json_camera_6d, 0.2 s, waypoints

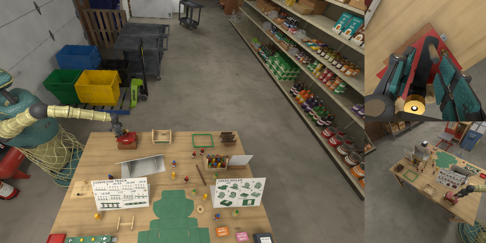R -622 120 1563, -7 66 75, -61 -62 49, 40. Base. Camera 1518, 6 -66 -75
{"arm": {"position": [-0.622, 0.120, 1.563], "rotation": [-0.791, 0.423, -0.442, -0.609, -0.621, 0.493], "gripper": 0.040}, "base": [0.000, 0.000, 0.000]}

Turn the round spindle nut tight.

{"arm": {"position": [-0.623, 0.123, 1.565], "rotation": [-0.791, 0.424, -0.441, -0.608, -0.622, 0.493], "gripper": 0.009}, "base": [0.000, 0.000, -0.001]}
